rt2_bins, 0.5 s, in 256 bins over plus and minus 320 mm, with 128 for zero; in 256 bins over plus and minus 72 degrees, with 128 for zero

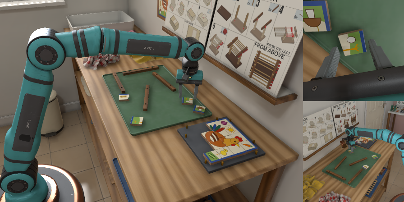R 791 -270 41, 0 0 -100, -72 70 0, 56. Camera 69 -945 646, 51 67 -55, 80 -61 0

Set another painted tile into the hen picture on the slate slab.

0 128 128 123 128 128 128 126
